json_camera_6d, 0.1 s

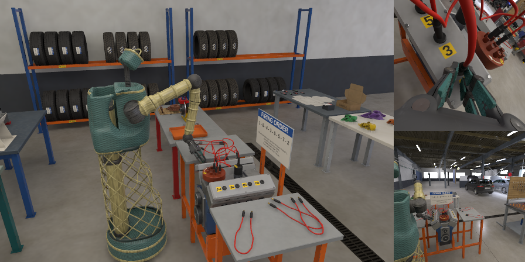R 44 234 2331, 53 76 -38, -55 -3 -83, 15. Base. Camera 1128, -1 -93 -37
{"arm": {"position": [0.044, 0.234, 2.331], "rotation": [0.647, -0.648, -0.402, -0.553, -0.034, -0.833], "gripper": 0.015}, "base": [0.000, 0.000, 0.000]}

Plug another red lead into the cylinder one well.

{"arm": {"position": [0.046, 0.236, 2.331], "rotation": [0.652, -0.641, -0.405, -0.550, -0.033, -0.834], "gripper": 0.000}, "base": [0.000, 0.000, 0.000]}
